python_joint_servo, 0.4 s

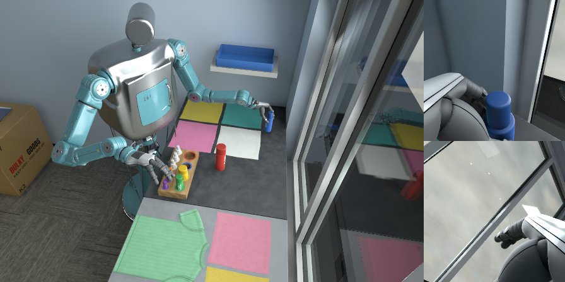R joints 14 50 2 122 26 -40 29, 558 -350 383, 74 7 -67, 66 6 74, 96, tips 15 -12 123, 21 106 124, 4 106 125. L joints 13 15 19 91 -14 -56 87, 520 518 107, 64 -4 -77, -6 -100 0, 33, tips 15 -21 125, 21 -69 125, 4 -70 126. Torso joints 358. Base. Camera 1104 -778 1193, -45 58 -68, 78 63 2
right.servo_j([0.249, 0.867, 0.040, 2.129, 0.450, -0.701, 0.500])
right.gripper.move(0.096)
right.move_thumb(0.015, -0.012, 0.123)
right.move_index(0.021, 0.106, 0.124)
right.move_middle(0.004, 0.106, 0.125)
left.servo_j([0.219, 0.260, 0.333, 1.584, -0.245, -0.985, 1.512])
left.gripper.move(0.033)
left.move_thumb(0.015, -0.021, 0.125)
left.move_index(0.021, -0.069, 0.125)
left.move_middle(0.004, -0.070, 0.126)
torso.move(0.358)
base.move(0.000, 0.000, 0.000)

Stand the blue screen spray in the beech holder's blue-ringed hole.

right.servo_j([0.248, 0.867, 0.040, 2.128, 0.450, -0.700, 0.500])
left.servo_j([0.163, 0.302, 0.221, 1.673, -0.055, -0.957, 1.374])
left.gripper.move(0.019)
left.move_thumb(0.016, -0.036, 0.122)
left.move_index(0.021, -0.061, 0.123)
left.move_middle(0.004, -0.063, 0.124)
